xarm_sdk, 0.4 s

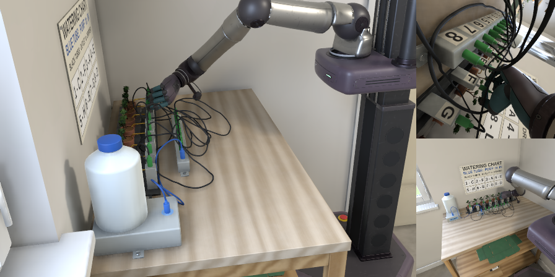R 743 -30 956, 95 0 -30, -3 99 -10, 2, tips 17 34 107, 19 57 109, 6 45 62, -10 43 55, -22 42 50. Base. Camera 682 1354 1493, -9 -89 -44, -99 13 -5
arm.set_servo_cartesian([743.1, -29.6, 955.7, -162.1, 71.5, -161.1])
arm.set_gripper_position(18)
arm.move_thumb(17.4, 34.0, 106.6)
arm.move_index(19.0, 56.8, 108.6)
arm.move_middle(6.1, 45.2, 62.1)
arm.move_ring(-10.1, 43.2, 55.5)
arm.move_little(-22.1, 42.0, 50.4)
base.move(0.0, 0.0, 0.0)

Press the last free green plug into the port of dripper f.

arm.set_servo_cartesian([741.5, -32.2, 948.2, -165.8, 71.5, -164.5])
arm.set_gripper_position(0)
arm.move_thumb(19.0, 46.6, 100.0)
arm.move_index(21.1, 44.9, 101.1)
arm.move_middle(6.2, 44.5, 61.4)
arm.move_ring(-10.6, 42.8, 55.2)
arm.move_little(-21.7, 42.1, 50.5)
